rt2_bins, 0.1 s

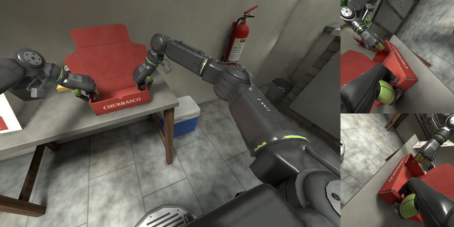R 629 -116 54, 25 -11 -96, 0 99 -12, 0, tips 16 36 122, 16 55 123, 7 46 62, -10 42 56, -22 42 51. L 632 124 60, 27 6 -96, 0 100 6, 0, tips 15 -39 122, 16 -57 123, 6 -45 63, -10 -43 56, -22 -41 51. Base. Camera 97 -30 425, 64 -26 -72, -38 -93 0

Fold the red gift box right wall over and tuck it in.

0 128 128 127 138 128 128 255 128 128 128 128 127 128 128 128 128 128 128 128 128 128 128 128 128 128 129 128 128 255 128 128 128 128 128 128 128 128 128 128 128 128 128 128 128 128 128 128
